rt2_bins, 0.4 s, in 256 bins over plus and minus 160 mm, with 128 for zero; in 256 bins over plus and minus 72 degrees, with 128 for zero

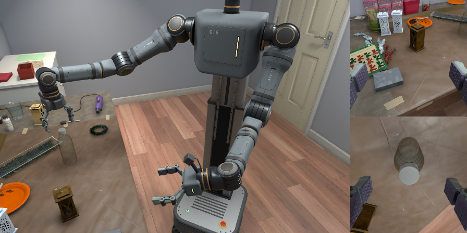R 491 -605 216, 0 0 -100, -97 24 0, 97. L 631 -48 228, 33 -91 -27, -94 -34 1, 106. Camera 1093 231 807, -78 -36 -52, -42 91 0

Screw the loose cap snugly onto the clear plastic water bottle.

0 128 128 159 128 128 128 0 128 128 128 128 128 128 0
